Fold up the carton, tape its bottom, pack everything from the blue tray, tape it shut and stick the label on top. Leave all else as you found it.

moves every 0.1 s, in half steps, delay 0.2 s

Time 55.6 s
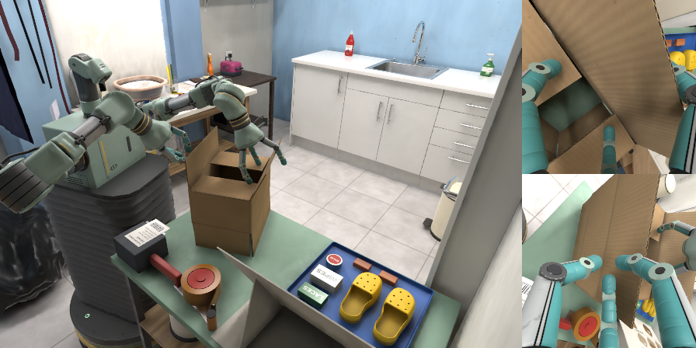C530 R442618478553574541582467454019t500482647i515509647m484509647e375596397 L501631482543590491588456481121t500569647i560467647m440466647e457591554

R546496491 Lm500499499
R546500491
R546504491499500498500m501504500 L498504504i501497499
R546510491
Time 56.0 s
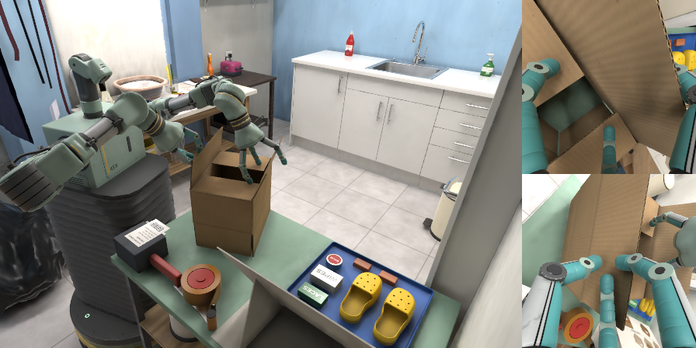C530 R450618476553574541582467453019t500482647i515508647m484506646e379596399 L502631482543590491588456481123t500570646i561466647m440466647e457591554

R547516493m501506501 Li499497500
R544524492m500507501 Lt500496501i499497500m500500501
R543528493i501502500m499508502 Li498497500
R538534494i501501500 Lt500496501i498498500
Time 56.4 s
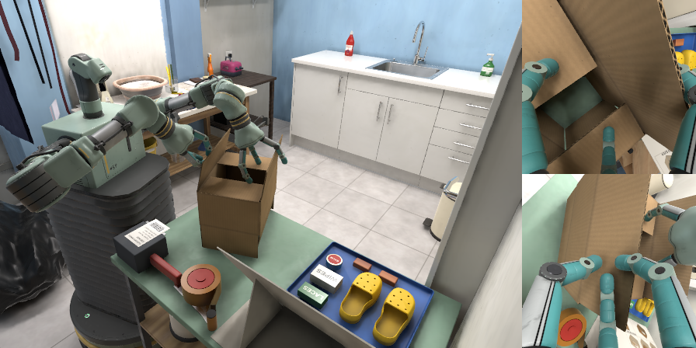C530 R457619474554574540582467453017t500482647i515508647m486505645e382598400 L502630482544590491588455481125t500570646i562465646m440465646e457591554

R535536496m497507503
R531540498m496507503 Lt500497501
R525542499m495506503
R521542499i502503501
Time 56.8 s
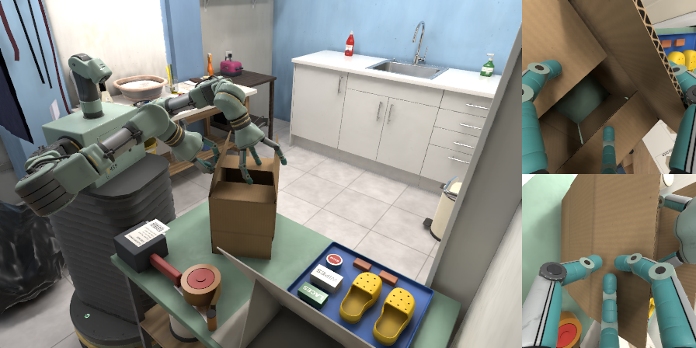C530 R463624472554574540582467453017t500482647i515508646m487509646e385601401 L502631482543590491588456481121t500568647i559467647m440465647e457591554

R516540500m496504502 L498500504t500499500i501495500
R510534501i503504502 L497490502t500501500
R505526501i503505503m498502501 L497480507499504503500
R502520503m499501501 L500474519504528511500i501495500
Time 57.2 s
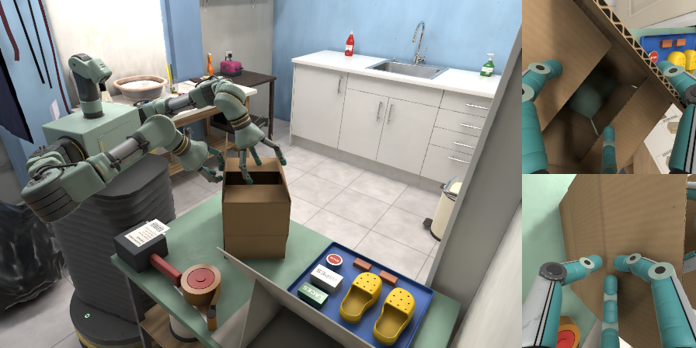C530 R467631472554574541582466453020t500482647i514507645m484512647e386605401 L502631482543590491588456481120t500567647i559467647m440465647e457591554

R499516503i503506503m500498500 L503472536511554522500
Rm502496499 L506472550515576529500i500502500
Rm502496498 L504472554514582531500t500499500
Ri502504501 L491476543510560524500i499504500
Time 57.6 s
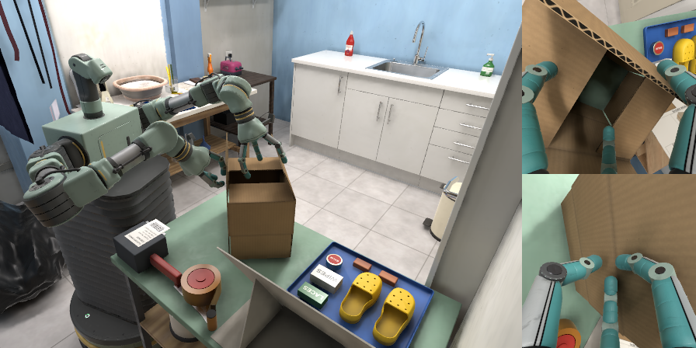C530 R467634472554574541582466453022t500482647i516509647m482513648e387607400 L502628485534593488586464464124t500569647i560461647m440465647e457589556

R499500503 L476478526505534513500t500497500
L463482513t500495500i500501500
L458486508499506498500t500492501
Ri504508502 L450490509496504498500t500489502
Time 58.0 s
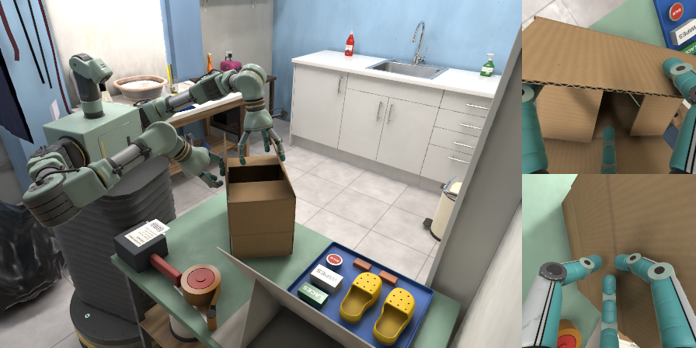C530 R467634472554574541582466453019t500482647i515506646m484509647e386607400 L501624491517597485575477437126t500575645i560465647m440465647e457587558

Ri505511503 L443494510495504496500t500486503
Ri507513504 L434496511t500483503
Ri511515506 L431498509500506500500t500478504
Ri514520507 L430504507505510504500t500474504
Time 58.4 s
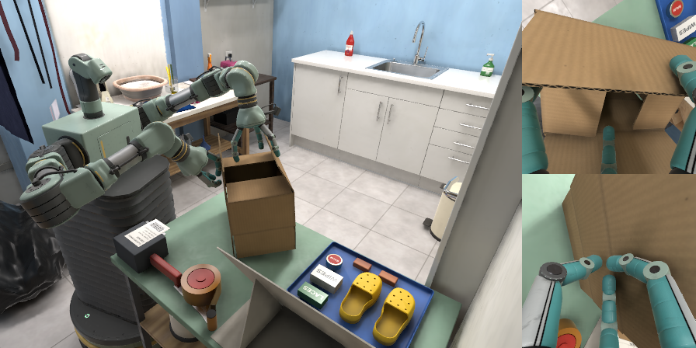C530 R466634472555573541581466453015t500482647i510498642m484509647e386607400 L496623493520597484575474439131t500582643i560465647m440465647e457586564

Ri517524509 L429510505506512506500t500468505
Ri519528510 L428516503507516508500t500463506e505508509
Ri521531510 L425520503507518508500t500457507e507512508
Ri523535510 L423526499508522509500t500452507
